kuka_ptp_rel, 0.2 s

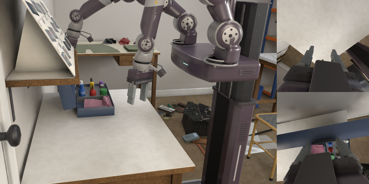R joints 10 52 12 58 4 43 -12, 642 -283 245, 25 0 -97, 0 -100 0, 84. L joints -8 24 27 118 0 6 -49, 377 145 182, 10 -1 -100, -83 -55 -7, 60. Torso joints 800. Base. Camera 612 1099 574, -23 -91 -35, -97 23 3

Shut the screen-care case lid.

R: PTP_REL {A1 0.04, A2 0.14, A3 -0.08, A4 -0.15, A5 0.02, A6 0.13, A7 -0.05}
R: GRIP(79.1)
